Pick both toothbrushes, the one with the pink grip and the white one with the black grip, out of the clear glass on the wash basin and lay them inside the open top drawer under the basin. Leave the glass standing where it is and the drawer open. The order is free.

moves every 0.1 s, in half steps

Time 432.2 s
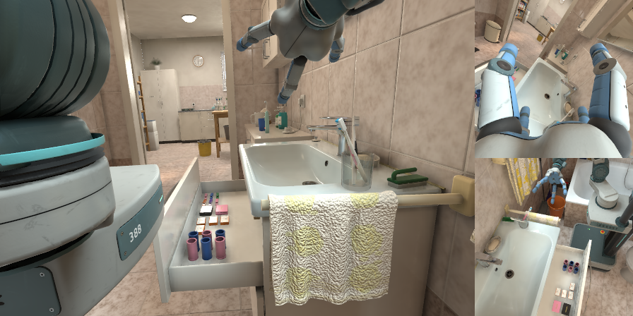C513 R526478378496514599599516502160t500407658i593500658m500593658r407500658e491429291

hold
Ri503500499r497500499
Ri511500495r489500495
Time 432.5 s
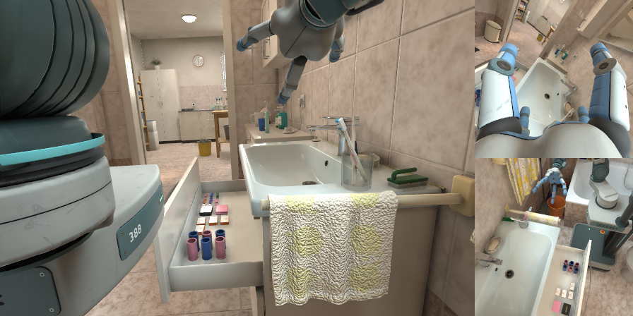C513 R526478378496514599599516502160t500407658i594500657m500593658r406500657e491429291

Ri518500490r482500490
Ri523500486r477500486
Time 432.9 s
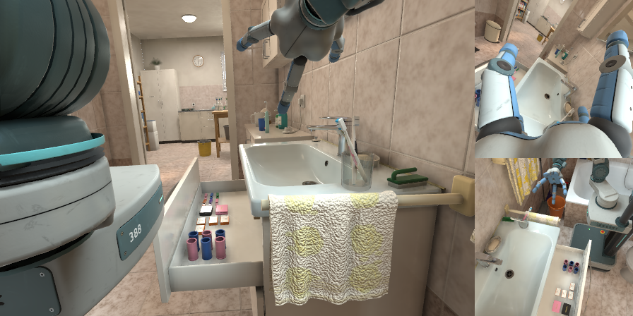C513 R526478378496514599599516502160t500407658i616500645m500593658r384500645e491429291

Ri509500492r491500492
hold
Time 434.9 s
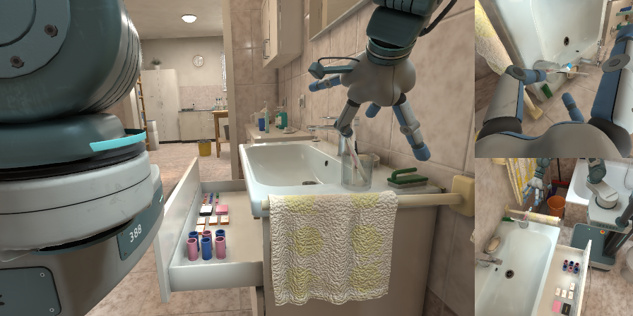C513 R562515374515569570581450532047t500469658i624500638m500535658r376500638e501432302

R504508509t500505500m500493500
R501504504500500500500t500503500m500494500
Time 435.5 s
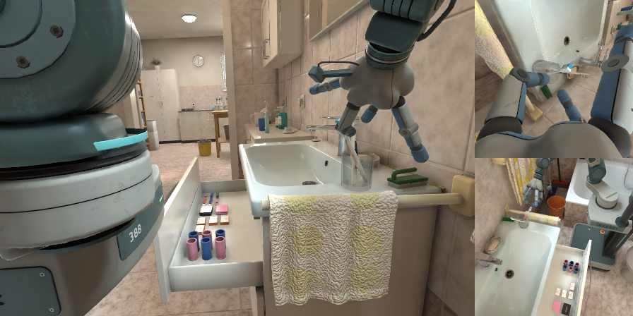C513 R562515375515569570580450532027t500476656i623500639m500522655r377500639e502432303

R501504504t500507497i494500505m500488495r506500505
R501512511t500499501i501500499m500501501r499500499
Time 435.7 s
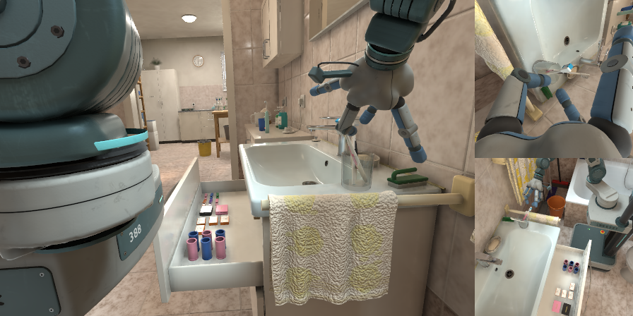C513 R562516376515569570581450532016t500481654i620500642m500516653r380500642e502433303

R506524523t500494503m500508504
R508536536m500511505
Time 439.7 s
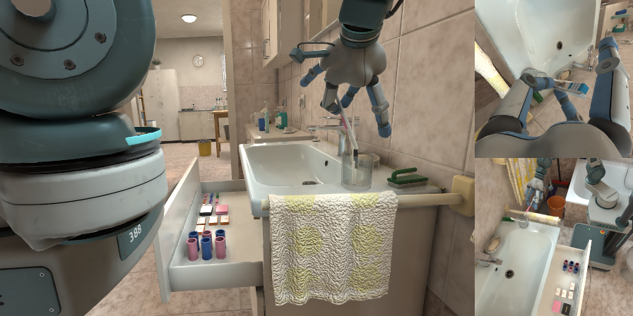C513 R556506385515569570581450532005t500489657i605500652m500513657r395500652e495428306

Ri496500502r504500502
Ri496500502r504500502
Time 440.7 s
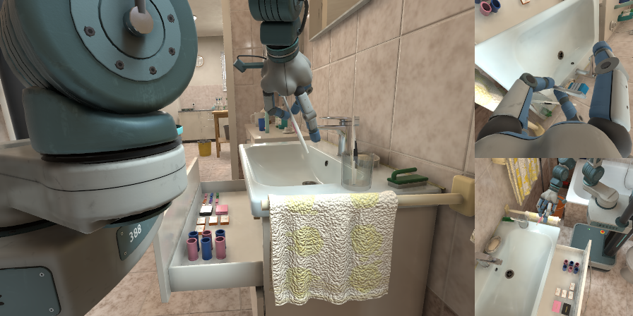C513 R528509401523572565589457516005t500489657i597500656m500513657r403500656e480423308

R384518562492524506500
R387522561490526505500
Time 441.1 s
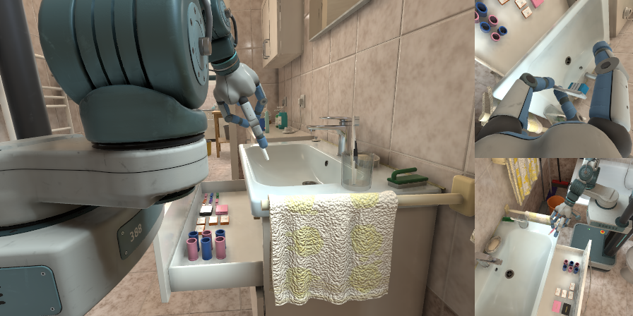C513 R505514413532578554592461501005t500489657i597500656m500513657r403500656e478423317

R394550557482530499500
R404564560478530498500
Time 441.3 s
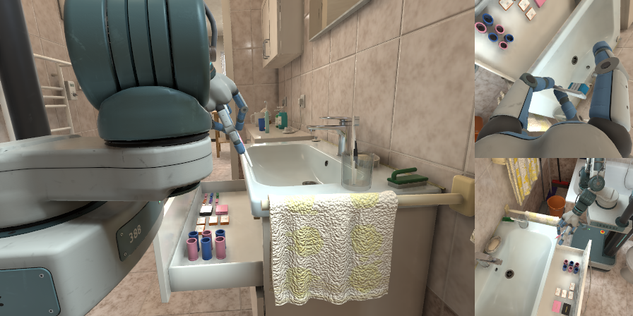C513 R496518418536580548592461496005t500489657i597500656m500513657r403500656e475424330

R422582555474528495500
R439598545473526494500
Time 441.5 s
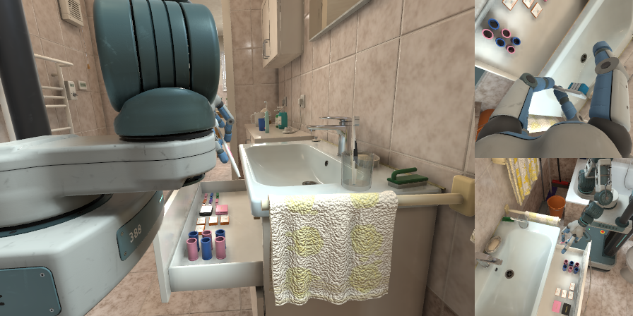C513 R486529424543584533590458489005t500489657i597500656m500513657r403500656e469428347

R463614535473524494500
R484624527474520497500
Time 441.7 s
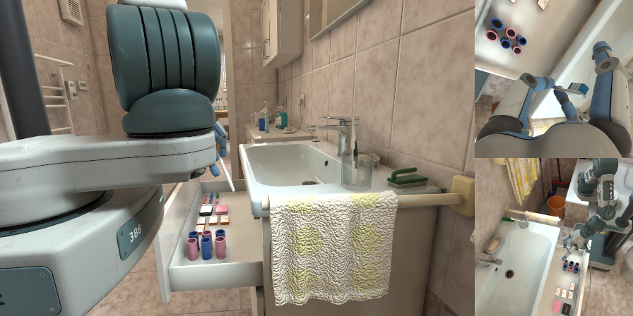C513 R483542428548586520588455485005t500489657i597500656m500513657r403500656e462435363

R499626518477516500500
R511626513479512502500
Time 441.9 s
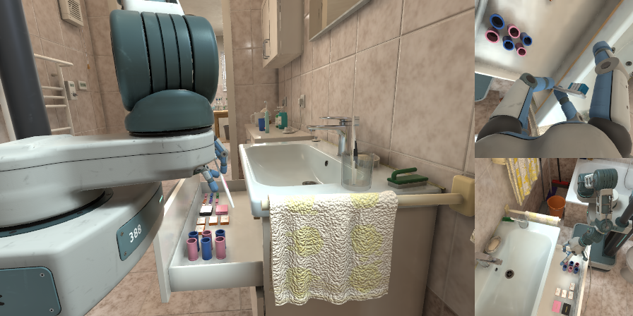C513 R483556429549587509587453484005t500489657i597500656m500513657r403500656e459444375

R518628509480510503500
R523628507480508503500
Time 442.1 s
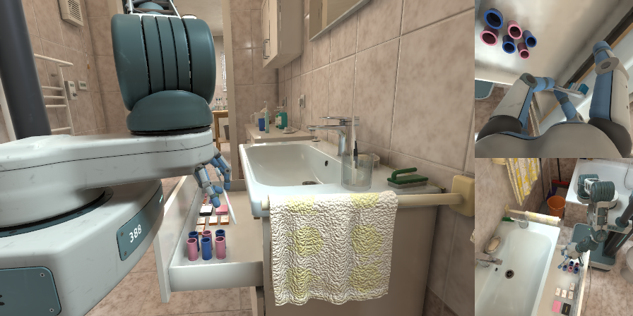C513 R485569430548588501587452484005t500489657i597500656m500513657r403500656e457453386

R526626510482506503500e511602572
R529624517486506506500
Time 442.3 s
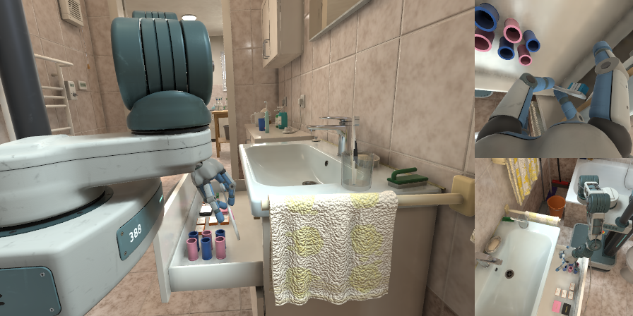C513 R488583431547588493587452485005t500489657i597500656m500513657r403500656e458464394

R534610526488506505500
R535592539493502504500
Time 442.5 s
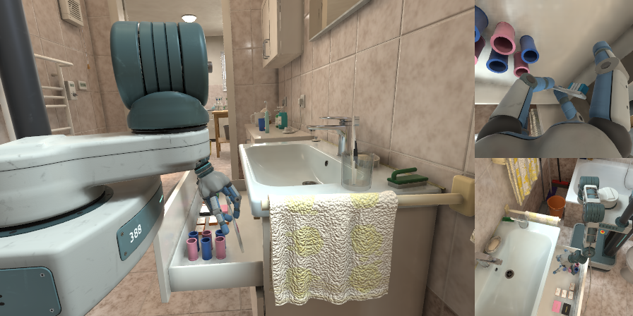C513 R492594434546588488587453486005t500489657i597500656m500513657r403500656e460476401

R534570549497500503500
R533552553
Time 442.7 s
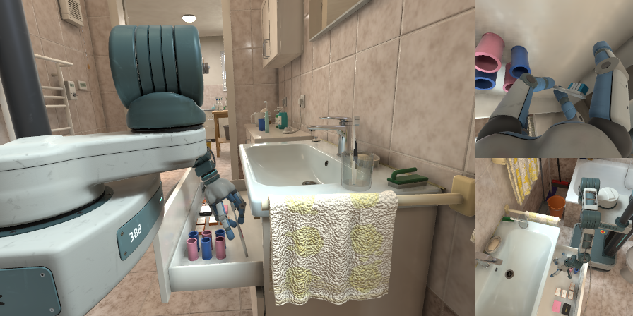C513 R495601439545588487587454486005t500489657i597500656m500513657r403500656e462484406

R533544553
R534546547
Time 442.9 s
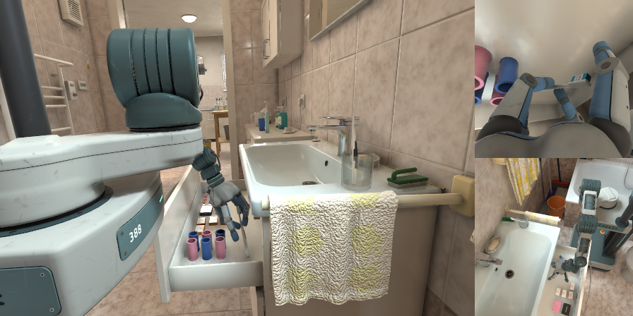C513 R498606444545589487588454486005t500489657i597500656m500513657r403500656e463491410

R535550539
R533550530
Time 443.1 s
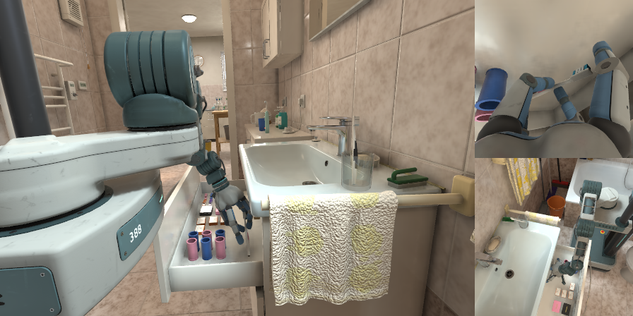C513 R502611448544589487588454486005t500489657i597500656m500513657r403500656e465498412

R526540520m500478487
R518526511
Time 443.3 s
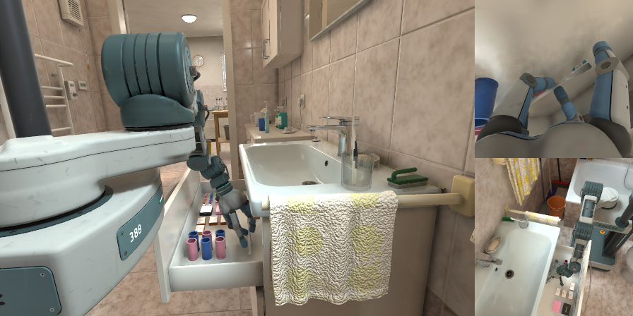C513 R505615450545589487588454486005t500489657i597500656m500513657r403500656e466504413

R511516505
R505510504
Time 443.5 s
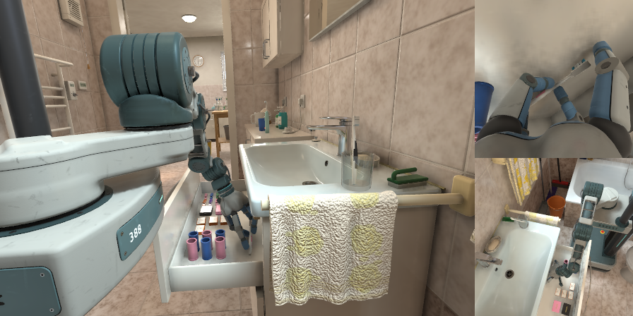C513 R505617450545589487588454486005t500489657i597500656m500513657r403500656e466506414

hold
R502502501
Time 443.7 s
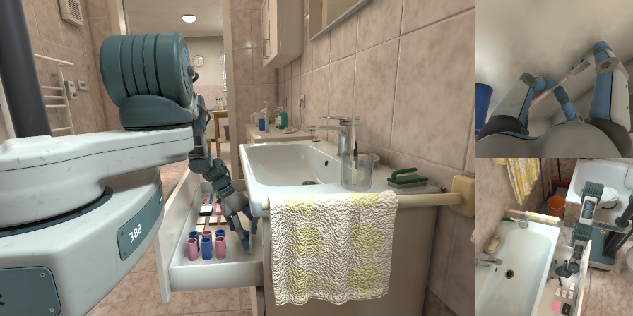C513 R505617451545589488588454486005t500489657i597500656m500513657r403500656e466507414

hold
R500500500
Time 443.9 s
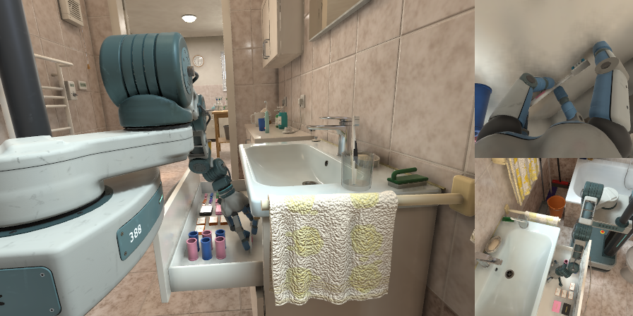C513 R506617451545589488588454486005t500489657i597500656m500513657r403500656e466507414

hold
hold
R500498500t500509496m500484491
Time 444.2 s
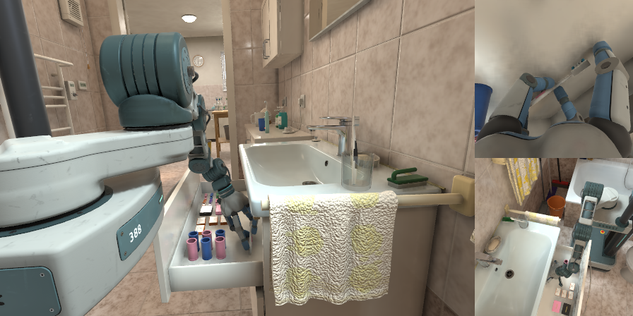C513 R506617451545589488588454486005t500489657i597500656m500513657r403500656e466507414

R500496500t500502499m500495498
Rt500499500m500501500
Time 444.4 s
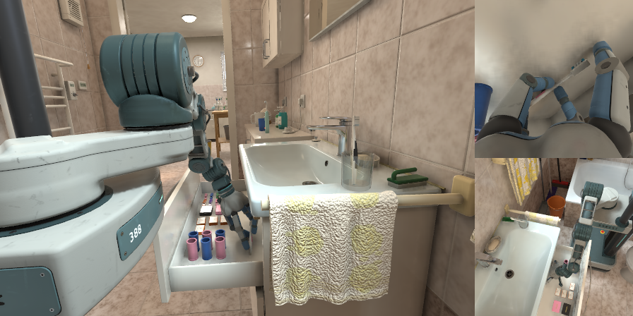C513 R506617451545589488588454486006t500488657i597500656m500513657r403500656e466507414

R500496500t500497500m500504500
R494488500t500495499i502500499m500505499r498500499
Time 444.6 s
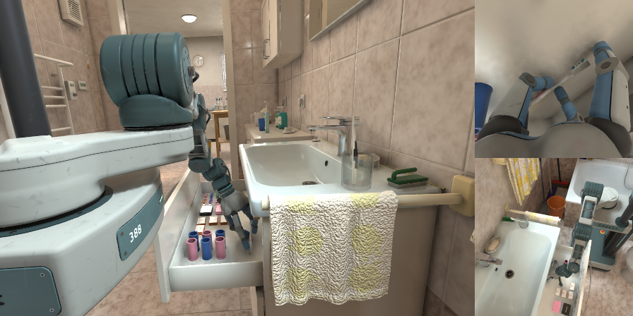C513 R506617451545589488588454486009t500486657i597500656m500515658r403500656e466506414

R485478500501500498500t500486499i513500493m500513499r487500493
R471456500501502496500t500488500i515500491m500511500r485500491
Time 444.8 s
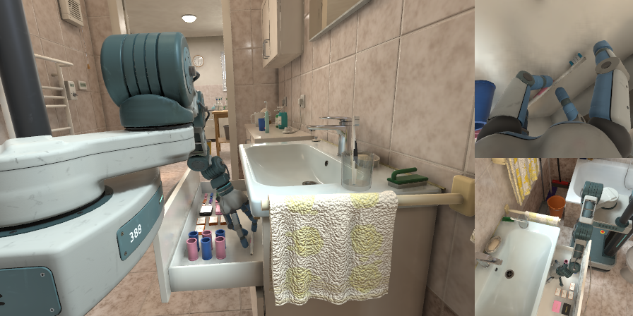C513 R504614451545588488587454486019t500481657i600500654m500519657r400500654e466504414

R457434496502502492500t500492501i515500491m500508500r485500491
R444414486506504485500i513500491r487500491
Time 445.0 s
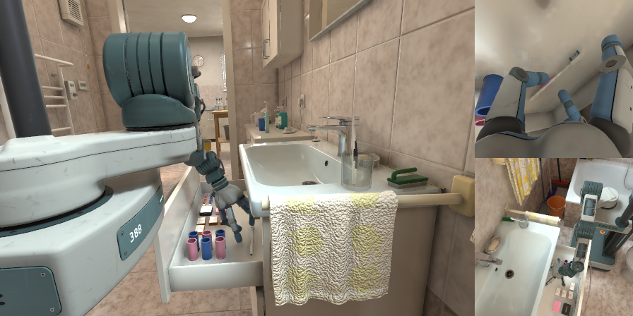C513 R500608451547587489586452485033t500474657i611500648m500526657r389500648e462498413

R436404475510508480500i510500493r490500493
R439400466513510477500i509500493r491500493e433428464
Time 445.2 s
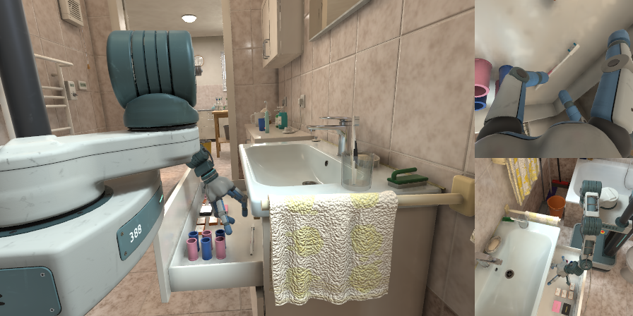C513 R493598448553584491582447481034t500473657i618500643m500527657r382500643e456489411

R445400459514512473500i506500495r494500495
R463396454516516473500
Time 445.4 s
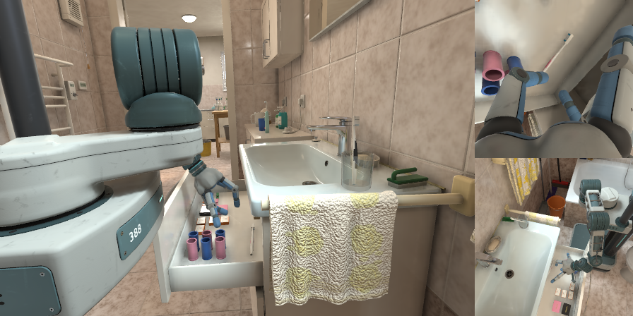C513 R488587444560580494576441474035t500473657i622500640m500527657r378500640e450481406

R480392455518520474500i502500498r498500498
R506390456519522478500
